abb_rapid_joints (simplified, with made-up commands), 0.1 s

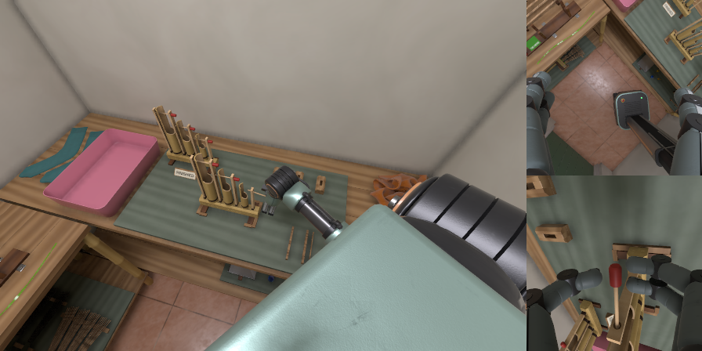R joints -7 17 105 6 -77 -120, 460 -353 155, 35 -16 -92, -52 79 -33, 22, tips 0 -20 129, 12 19 131, -12 19 131. L joints 34 113 113 -54 87 -74, 387 399 719, 39 -19 -90, -16 -98 14, 126, tips 0 75 145, 12 -74 147, -12 -74 147. Torso joints 902. Base. Head -38 52. Camera 112 -45 877, 49 -38 -78, -61 -79 0
T_ROB_R: MoveAbsJ [-7.5,17.1,104.8,6.0,-76.7,-120.4], v10, fine, tool0;
T_ROB_R: g_MoveTo 22.2;
T_ROB_R: Set_thumb [0.0,-20.3,129.0];
T_ROB_R: Set_index [11.5,18.7,130.5];
T_ROB_R: Set_middle [-11.5,19.2,130.8];
T_ROB_L: MoveAbsJ [34.3,113.5,113.3,-54.1,87.0,-74.2], v10, fine, tool0;
T_ROB_L: g_MoveTo 126.1;
T_ROB_L: Set_thumb [0.0,75.2,145.4];
T_ROB_L: Set_index [11.5,-74.1,146.5];
T_ROB_L: Set_middle [-11.5,-74.1,146.5];
Set_torso [901.9];
Set_base [0.0,0.0,0.0];
Set_head [-37.8,51.6];

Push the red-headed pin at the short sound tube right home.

T_ROB_R: MoveAbsJ [-7.5,17.1,104.9,6.0,-76.7,-120.4], v10, fine, tool0;
T_ROB_R: g_MoveTo 13.7;
T_ROB_R: Set_thumb [0.0,-14.8,130.0];
T_ROB_R: Set_index [11.5,14.2,130.5];
T_ROB_R: Set_middle [-11.5,14.7,130.8];
T_ROB_L: MoveAbsJ [34.5,113.4,113.4,-54.1,87.1,-74.1], v10, fine, tool0;
Set_base [-0.2,-0.1,0.0];
